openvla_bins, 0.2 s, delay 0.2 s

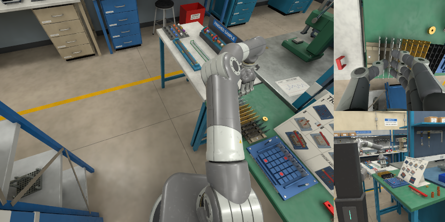R 439 -117 949, 6 70 71, 41 63 -66, 4, tips 0 -15 176, 30 13 179, 0 13 178, -30 13 178. Base. Camera 815, 0 -58 -81

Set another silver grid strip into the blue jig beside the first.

127 132 135 127 129 128 7 128 128 128 128 128 128 128 128 128 128 128 128 128 128 128
